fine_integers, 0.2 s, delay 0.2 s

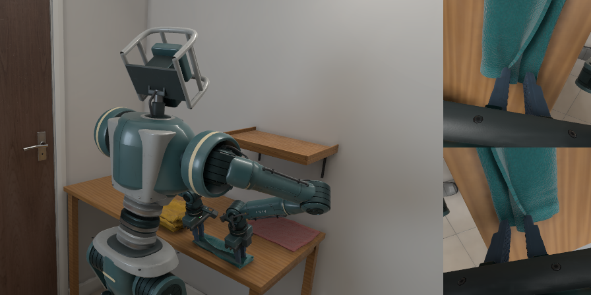R 331 -143 39, 28 2 -96, 96 3 28, 20. L 331 71 38, 29 2 -96, -96 -4 -29, 19. Base. Camera -679 -835 754, 75 62 -24, 65 -76 8
33061,-14264,3944,20429,21124,3071,1971,33129,7063,3765,-20979,20188,-2925,1949,0,0,0

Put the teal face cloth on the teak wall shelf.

31667,-14334,4932,21046,21763,1819,3281,31660,7009,4691,-21625,20839,-1746,3365,-6,0,-2
